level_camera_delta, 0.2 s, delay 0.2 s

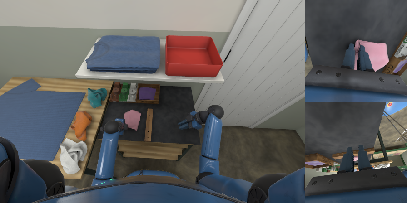R 177 705 318, -60 80 3, -5 0 -100, 15. L -196 774 348, 2 90 44, 5 -44 90, 13. Head 3 54. Camera 794, 0 81 58, 100 0 0

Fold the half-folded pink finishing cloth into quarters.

R500500500 L500498504504500500494 E501500
